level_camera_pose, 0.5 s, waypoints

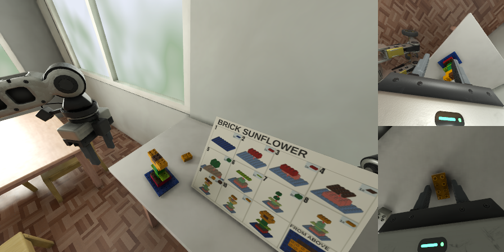R 546 491 257, 17 98 12, 57 0 -82, 50. L -252 288 284, 0 100 1, 16 -1 99, 55. Base. Camera 1257, 0 57 82, 100 0 0
R637623314517598512557500418050 L437572321500600501516499599055 B500500500

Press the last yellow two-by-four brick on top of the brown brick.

R637622314517598512557500418000
